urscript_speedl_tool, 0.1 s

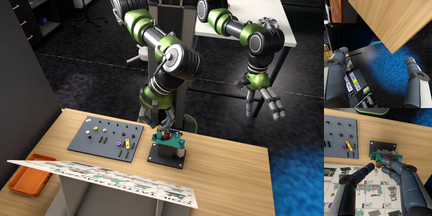R -7 510 421, 5 100 0, 100 -5 -2, 14, tips 0 -16 146, 12 15 147, -12 15 147. L 343 525 480, 20 72 -66, -21 69 69, 126, tips 0 75 145, 12 -74 147, -12 -74 147. Base. Camera 1533, 1 72 69, 100 -1 0

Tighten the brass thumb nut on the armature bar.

speedl(in_tool([-0.002, 0.006, 0.004, -0.01, 0.09, -1.49]), a=5) # right
rq_move(219) # right
set_thumb([0.000, 0.000, 0.000]) # right
set_index([0.000, 0.000, 0.000]) # right
set_middle([0.000, 0.000, 0.000]) # right
speedl(in_tool([0.000, 0.000, 0.000, 0.00, 0.00, 0.00]), a=5) # left
rq_move(0) # left
set_thumb([0.000, 0.000, 0.000]) # left
set_index([0.000, 0.000, 0.000]) # left
set_middle([0.000, 0.000, 0.000]) # left
set_base([0.000, 0.000, 0.00])
